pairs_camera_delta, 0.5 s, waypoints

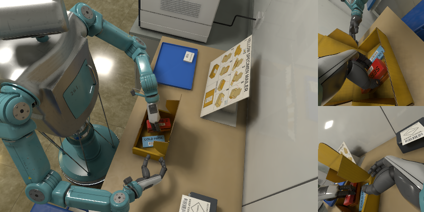R -17 222 908, 9 -73 68, 94 28 19, 40, tips 15 19 124, 21 74 126, 4 74 125. L -16 87 1062, 15 50 85, -14 -84 52, 41, tips 15 -19 124, 21 -74 125, 4 -75 125. Base. Camera 1843, 7 -54 -84

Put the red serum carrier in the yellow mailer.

R: position x=+0 y=+0 z=+0 grip=-1 thumb thumb_x=+0 thumb_y=+0 thumb_z=+0 index index_x=+0 index_y=+0 index_z=+0 middle middle_x=+0 middle_y=+1 middle_z=+0 | L: position x=-1 y=+5 z=+10 rotation rx=-0.1 ry=+0.0 rz=+0.0 grip=-15 thumb thumb_x=+0 thumb_y=-3 thumb_z=+0 index index_x=-1 index_y=+2 index_z=+0 middle middle_x=+1 middle_y=+1 middle_z=+0 | base forward=+0 left=+0 turn_left=+0.0
